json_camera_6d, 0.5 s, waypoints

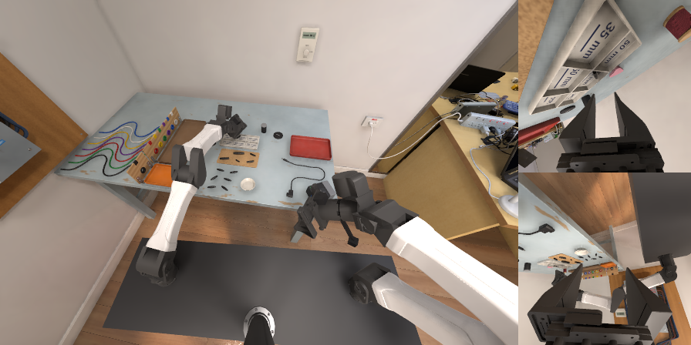R 139 152 559, -68 14 72, -54 56 -62, 75. L -127 -226 962, 37 -25 90, -64 -77 5, 33. Camera 716, 0 -58 -82
{"right": {"position": [0.139, 0.152, 0.559], "rotation": [0.494, 0.816, 0.300, -0.545, 0.560, -0.624], "gripper": 0.075}, "left": {"position": [-0.127, -0.226, 0.962], "rotation": [-0.677, 0.589, 0.441, -0.639, -0.768, 0.045], "gripper": 0.033}}

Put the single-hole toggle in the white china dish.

{"right": {"position": [0.139, 0.152, 0.558], "rotation": [0.494, 0.816, 0.300, -0.545, 0.560, -0.624], "gripper": 0.075}, "left": {"position": [-0.154, -0.242, 0.892], "rotation": [-0.669, 0.588, 0.455, -0.646, -0.762, 0.035], "gripper": 0.075}}
